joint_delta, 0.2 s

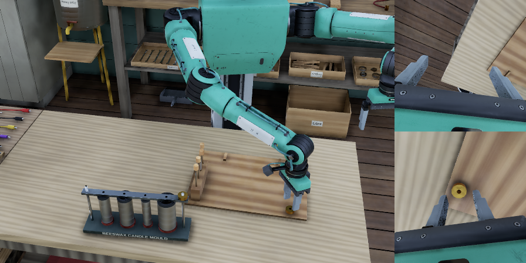R joints 85 -6 -105 43 97 -76 123, 719 74 834, 1 0 -100, -96 -28 -1, 44. L joints 102 54 -92 91 97 -97 37, 622 357 1048, 0 0 -100, 0 -100 0, 110. Torso joints 601. Camera 1808 -308 1923, -81 6 -59, 8 100 -1

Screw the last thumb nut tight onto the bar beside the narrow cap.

R498498501494500499525500
